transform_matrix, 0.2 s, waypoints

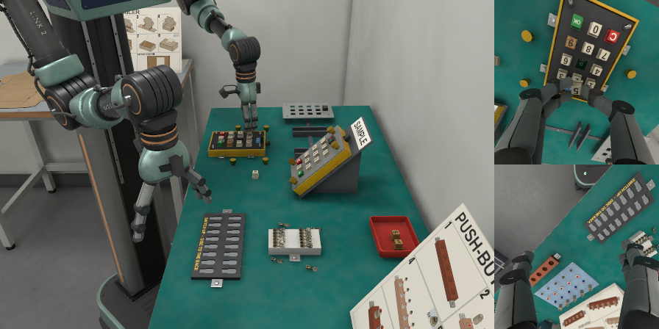R 476 -203 202, 0 0 -100, 0 100 0, 126, tips 0 -75 146, 12 74 147, -12 74 147. L 167 305 80, 0 0 -100, -84 54 0, 11, tips 0 14 145, 12 -14 147, -12 -14 147. Base. Camera 1002 -523 679, -60 59 -54, 72 70 -4
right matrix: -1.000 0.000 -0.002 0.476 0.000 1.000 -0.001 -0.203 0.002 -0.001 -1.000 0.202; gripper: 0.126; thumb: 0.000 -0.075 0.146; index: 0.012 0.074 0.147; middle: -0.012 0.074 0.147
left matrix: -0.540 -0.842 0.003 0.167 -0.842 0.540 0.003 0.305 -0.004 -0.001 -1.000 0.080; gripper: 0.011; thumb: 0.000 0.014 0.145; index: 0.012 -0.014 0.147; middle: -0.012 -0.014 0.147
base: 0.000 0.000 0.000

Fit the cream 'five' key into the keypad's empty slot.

right matrix: -1.000 0.000 -0.001 0.476 0.000 1.000 -0.001 -0.204 0.001 -0.001 -1.000 0.202
left matrix: -0.709 -0.705 -0.005 0.149 -0.705 0.709 -0.002 0.290 0.005 0.002 -1.000 0.074; gripper: 0.000; thumb: 0.000 0.011 0.144; index: 0.012 -0.011 0.146; middle: -0.012 -0.010 0.146
